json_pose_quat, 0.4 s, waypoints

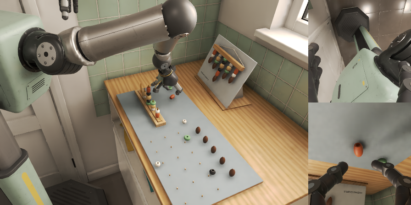R 488 -472 64, 43 -11 -90, 30 95 3, 39, tips 0 -29 145, 23 102 129, 0 28 146, -23 103 129. L 226 -169 481, -22 3 -98, -82 -55 16, 126, tips 0 76 145, 23 -74 147, 0 -74 147, -23 -74 147. Camera -411 -705 728, 73 27 -63, 35 -94 1
{"right": {"position": [0.488, -0.472, 0.064], "rotation": [0.225, 0.153, 0.962, -0.023], "gripper": 0.039, "thumb": [0.000, -0.029, 0.145], "index": [0.023, 0.102, 0.129], "middle": [0.000, 0.028, 0.146], "ring": [-0.023, 0.103, 0.129]}, "left": {"position": [0.226, -0.169, 0.481], "rotation": [0.039, 0.874, -0.474, -0.103], "gripper": 0.126, "thumb": [0.000, 0.076, 0.145], "index": [0.023, -0.074, 0.147], "middle": [0.000, -0.074, 0.147], "ring": [-0.023, -0.074, 0.147]}}

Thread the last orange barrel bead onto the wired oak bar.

{"right": {"position": [0.488, -0.472, 0.062], "rotation": [0.225, 0.153, 0.962, -0.022]}}
